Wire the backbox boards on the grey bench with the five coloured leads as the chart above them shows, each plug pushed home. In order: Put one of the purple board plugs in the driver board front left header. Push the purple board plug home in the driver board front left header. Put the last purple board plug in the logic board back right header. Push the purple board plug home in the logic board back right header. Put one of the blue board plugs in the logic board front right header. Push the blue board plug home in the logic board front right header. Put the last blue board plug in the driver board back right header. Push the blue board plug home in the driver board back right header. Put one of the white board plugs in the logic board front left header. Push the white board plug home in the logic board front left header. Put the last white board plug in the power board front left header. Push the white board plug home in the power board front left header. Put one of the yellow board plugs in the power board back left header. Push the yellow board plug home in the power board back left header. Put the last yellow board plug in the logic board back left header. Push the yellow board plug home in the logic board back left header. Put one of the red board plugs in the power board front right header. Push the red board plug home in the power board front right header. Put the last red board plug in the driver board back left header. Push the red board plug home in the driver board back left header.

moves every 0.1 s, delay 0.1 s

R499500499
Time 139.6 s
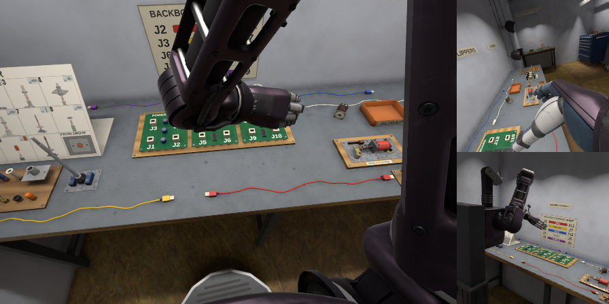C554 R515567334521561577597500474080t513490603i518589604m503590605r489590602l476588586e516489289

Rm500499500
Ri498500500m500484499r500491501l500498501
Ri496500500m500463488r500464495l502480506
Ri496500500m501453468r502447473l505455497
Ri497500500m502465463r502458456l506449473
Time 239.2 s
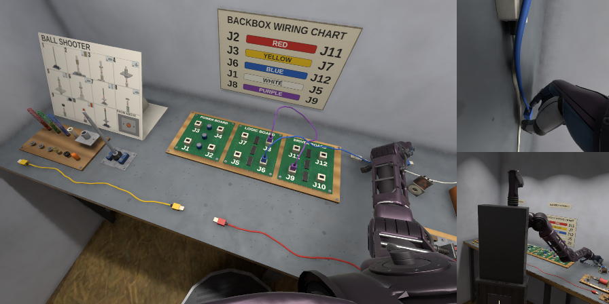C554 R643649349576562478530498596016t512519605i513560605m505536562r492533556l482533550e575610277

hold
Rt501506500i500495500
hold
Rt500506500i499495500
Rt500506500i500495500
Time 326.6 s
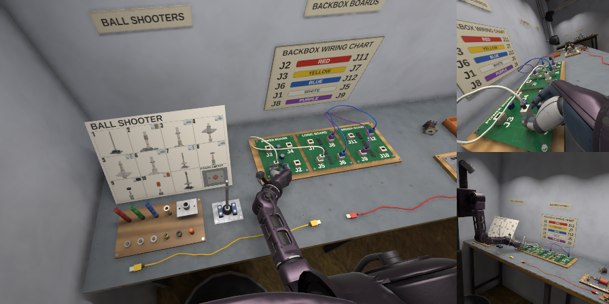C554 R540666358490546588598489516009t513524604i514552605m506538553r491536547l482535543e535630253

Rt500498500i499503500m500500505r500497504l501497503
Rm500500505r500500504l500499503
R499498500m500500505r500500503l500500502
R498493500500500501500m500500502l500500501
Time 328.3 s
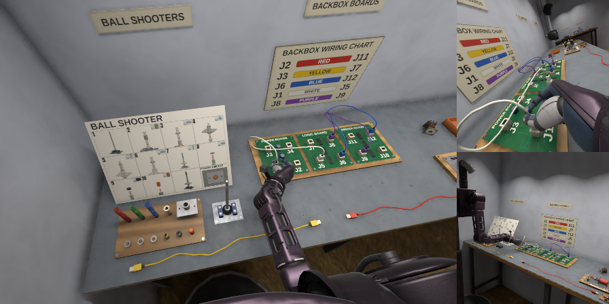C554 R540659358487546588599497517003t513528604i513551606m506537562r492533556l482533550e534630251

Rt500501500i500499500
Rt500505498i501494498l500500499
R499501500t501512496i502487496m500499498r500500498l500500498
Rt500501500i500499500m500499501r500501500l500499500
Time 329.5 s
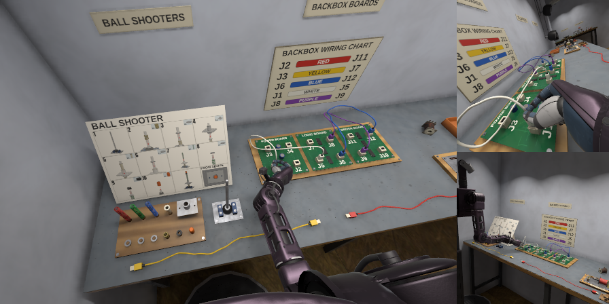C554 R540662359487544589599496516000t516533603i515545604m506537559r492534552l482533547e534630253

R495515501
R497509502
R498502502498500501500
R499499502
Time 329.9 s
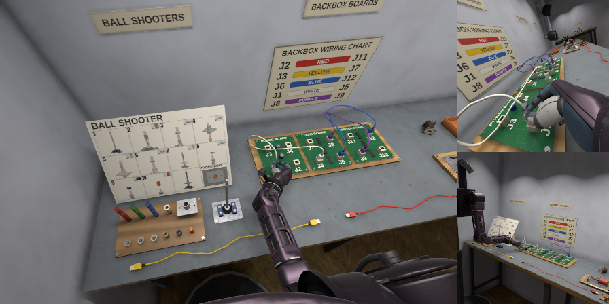C554 R540663359487545589599496516000t516534603i515546604m506537559r492534552l482533547e533630253

R500498502
R500498501
R500498501
hold
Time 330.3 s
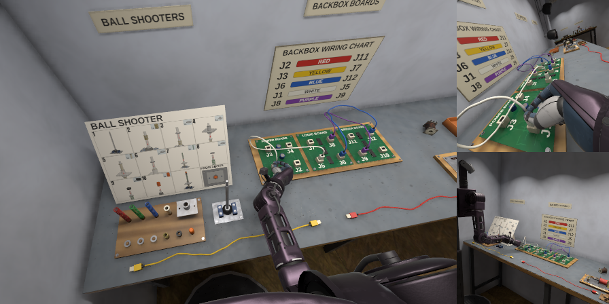C554 R540662358487546588599497516000t514533603i514545604m506537559r492534552l482533547e534630251

hold
hold
R499497499t500502499i500499499
R500493491t499494501i499506501m500500502r500500502l501500501
R502488483500499500500t500487501i499513501m500500503r500499502l500500501e509500481
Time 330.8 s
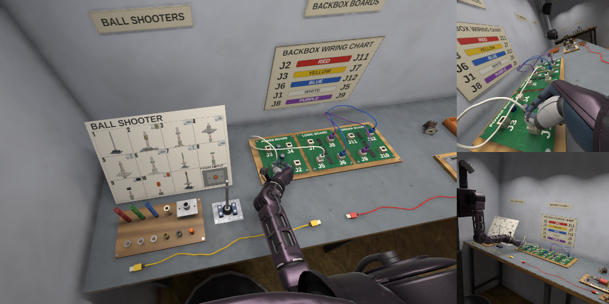C554 R540661358487546588599497516000t513534603i514545604m506537559r492534552l482533547e534630251

R504478477499496499500t500486501i499514501r500499502l500500501e526498476
R504468475499492498500i499509501r500500502l500500502e543494476
R498461473498487497500e548490475
R489461471497484496500e543487475
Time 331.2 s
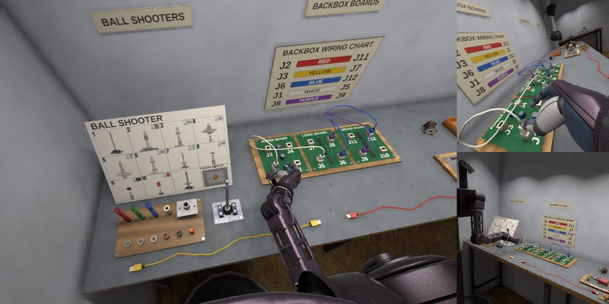C554 R542651349482547586597496523015t513520604i513559605m506537562r492534555l482533549e543629242

R475467468497483495500e531488475
R465475465497483496500
R461483464497484496500
R459486463498485496500
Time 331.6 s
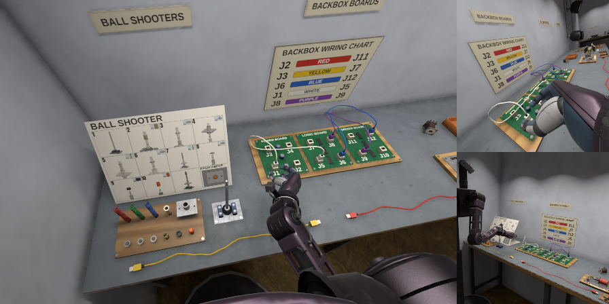C554 R529638333464553576588492547016t513519604i512560606m506537562r492534556l482533550e556624230

R459488463498485496500e504492479
R458488463498485497500e504492482
R459490465497485497500e503494485
R456492465497484497500e499495486
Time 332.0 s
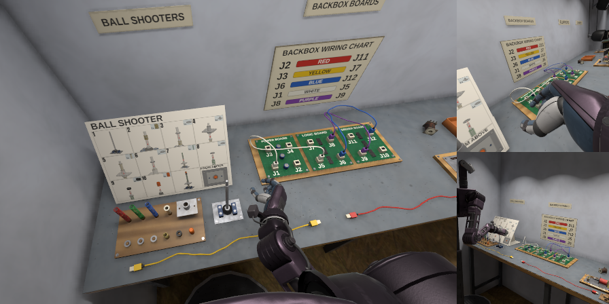C554 R512634318452558566576490564016t513519604i512560606m506537562r492534556l482533550e557621222

R455494466497484496500e496497489
R454496467497484496500e494498491
R454498468497484496500e492500494
R452500470497483497500
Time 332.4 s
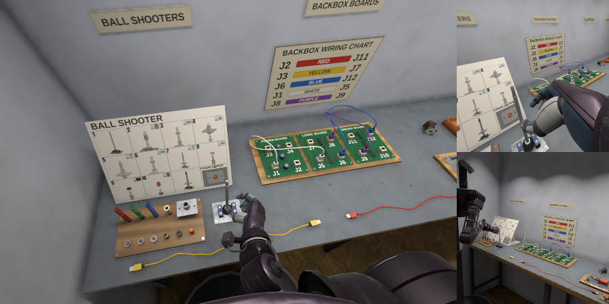C554 R496632306444563554562489578016t513519604i512560606m506537562r492534556l482533550e555620219

R451503472497482496500
R451506474497482496500e488507508
R449509475496482496500e487510514
R449511477496482496500e483511516
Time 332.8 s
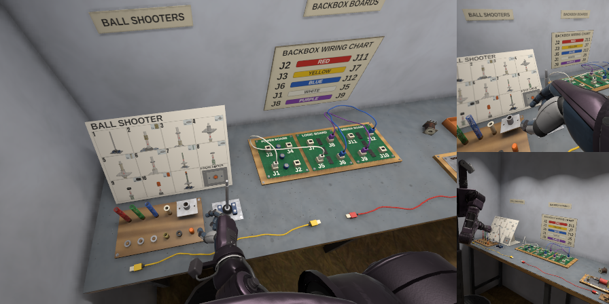C554 R477634294437568537541489590016t513519604i512560606m506537562r492534556l482533550e550622218

R448514479496481496500e479510517
R448517481496481496500e477510518
R448519482496481495500e476510521
R450521483496480495500
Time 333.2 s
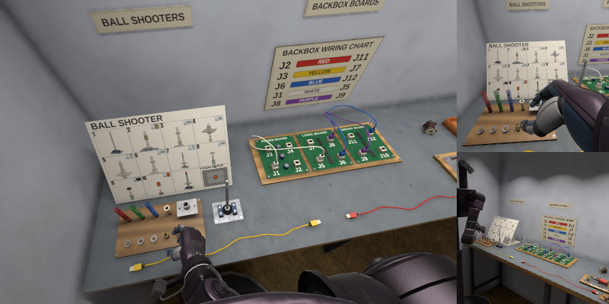C554 R454640284434574515514493599016t513519604i512560606m506537562r492534556l482533550e539626227

R456527485496481496500
R464532489497483496500
R475536493497486497500
R484536497497489497500
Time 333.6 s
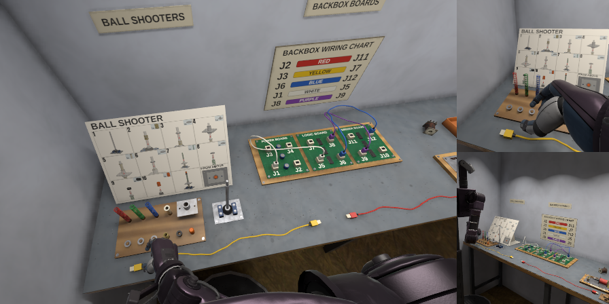C554 R439652279437578496490497599016t513519604i512560606m506537562r492534556l482533550e533629235

R491534500498492498500e500503520
R493529501498493498500e500502518
R496519501
R498509500499498500500
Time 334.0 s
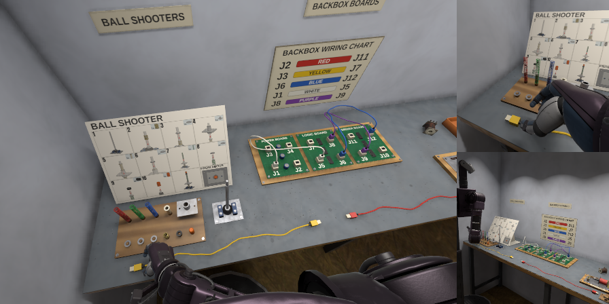C554 R436664278440579488481500598016t513519604i512560606m506537562r492534556l482533550e532630241

R499502500500499500500
hold
hold
hold
hold
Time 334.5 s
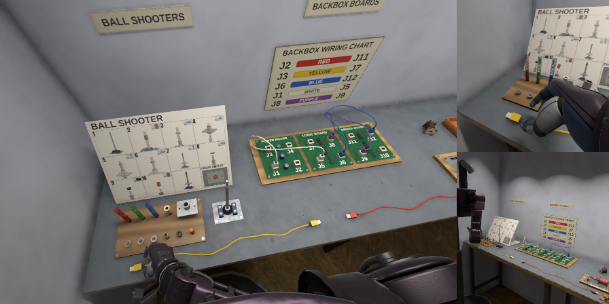C554 R436664278440579488480500598016t513519604i512560606m506537562r492534556l482533550e532630241

R493507499
R487513499
R483516498
R484517498
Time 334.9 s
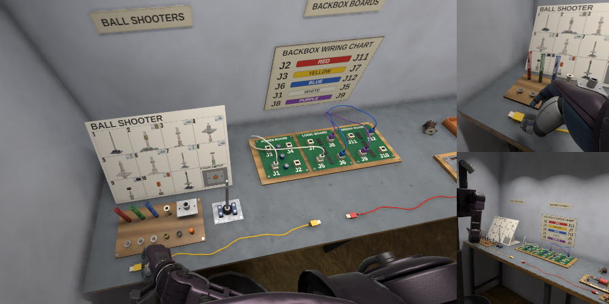C554 R433667278440579488480500598016t513519604i512560606m506537562r492534556l482533550e530630241

R487515498e488500503
R491512499e492500506
R494511499e495500507
R496509499e496500506
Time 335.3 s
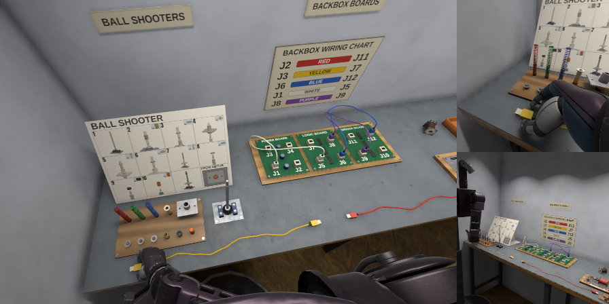C554 R428673277440579488480500598016t513519604i512560606m506537562r492534556l482533550e524629242

R497506500e498500505
hold
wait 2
Rt500505500i500494499
hold
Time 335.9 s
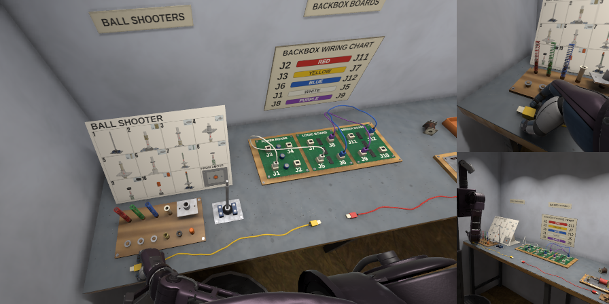C554 R428675277440579488480500598016t513519604i512559606m506537562r492534556l482533550e524629244

Ri501494500
Rt500504500i501496500
Ri501496500
Rt500503500i500495500
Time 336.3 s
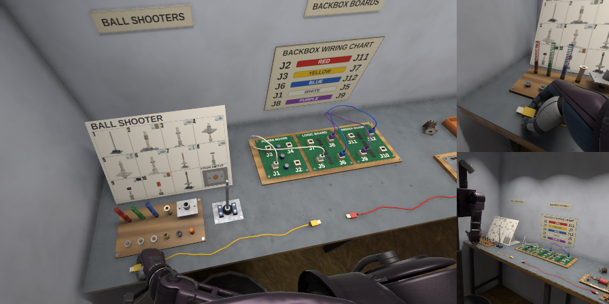C554 R428675277440579488480500598008t513524604i513553605m506537562r492534556l482533550e524629244

Rt500503499i500496499
Rt501512496i502488495m500500498r500500498l500500498
Rt502520493i504481492m500500497
Rt502521492i503481491r500500497l501500498
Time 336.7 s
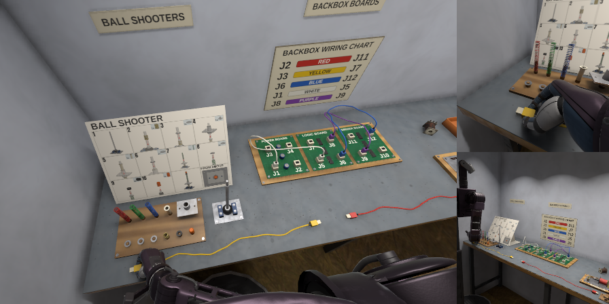C554 R428675277440579488480500598005t513526604i514550605m506537561r492534555l482533549e524629244

R500497500t502521492i500480491m500500497l501501498
R500491500t505520493i494481491r500500498
R501482501t509518493i493481491m500500497r500500498l500500498
R503472501t511519493r500500498l500500498
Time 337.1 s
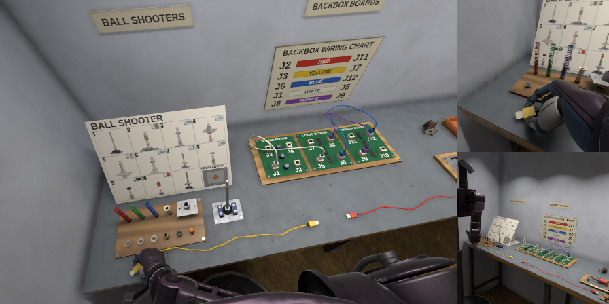C554 R428673277440579488480500598001t507529603i520549605m506537558r492534552l483534547e524629244

R504468501
R504471501t509520492i501479490m500500498r500500498l500500498
R502480501e504501503
R501490501t504521492i502480491m500500498r500501498l500501498e502500504
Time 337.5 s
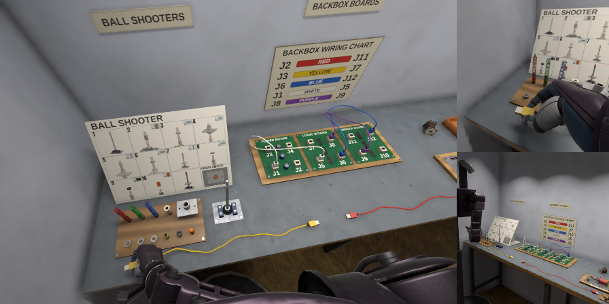C554 R429661277440579488480500598004t517526604i513550605m506537555r492534550l482534544e527630244

hold
Rt498520492i504481492m500501499r500501499
hold
hold
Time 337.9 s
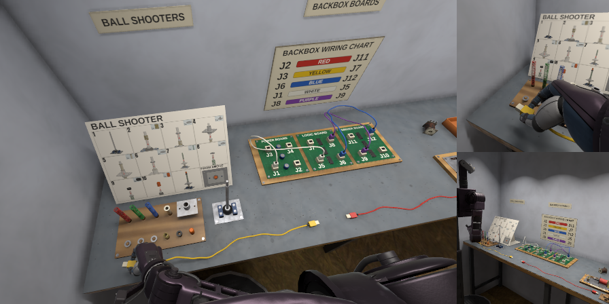C554 R430659277440579488480500598004t519527604i513550605m506537553r492535548l482535543e527630244

Rt498520492i504480491r499501499
hold
hold
Rt498520492
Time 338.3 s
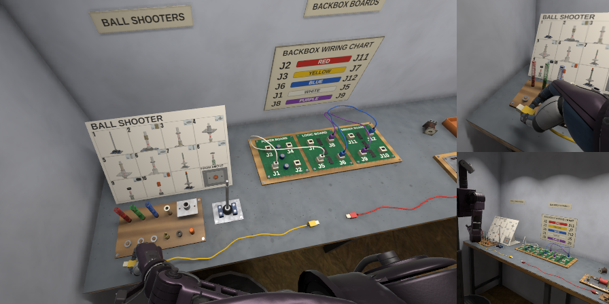C554 R430659277440579488480500598004t517527604i513550605m506538553r491536547l482535543e527630244

hold
hold
Rt498519493
hold
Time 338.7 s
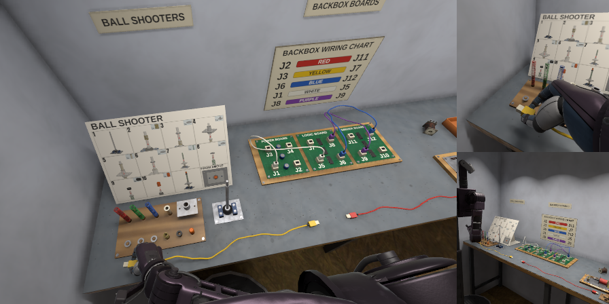C554 R430659277440579488480500598004t516527604i513551605m506538553r491536547l482535543e527630244

hold
hold
hold
hold
